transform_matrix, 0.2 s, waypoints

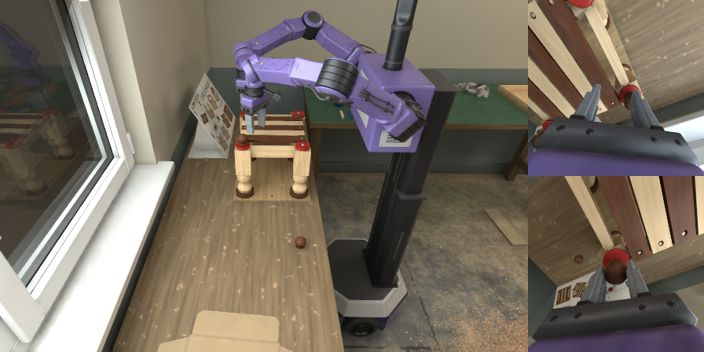R 572 -165 283, 0 -1 -100, 26 97 -1, 37. L 522 79 310, -1 0 -100, 59 80 0, 53. Base. Camera 472 1174 897, 2 -80 -60, -100 -2 0
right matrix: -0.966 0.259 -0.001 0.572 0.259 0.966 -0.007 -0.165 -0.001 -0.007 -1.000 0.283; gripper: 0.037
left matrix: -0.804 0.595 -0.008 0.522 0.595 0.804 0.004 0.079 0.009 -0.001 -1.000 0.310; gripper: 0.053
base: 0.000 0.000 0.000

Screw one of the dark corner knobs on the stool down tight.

right matrix: -0.965 0.261 0.006 0.572 0.261 0.965 -0.004 -0.165 -0.007 -0.002 -1.000 0.280; gripper: 0.023
left matrix: -0.912 0.411 0.003 0.565 0.411 0.912 0.002 0.092 -0.002 0.003 -1.000 0.311
base: 0.000 0.000 0.001
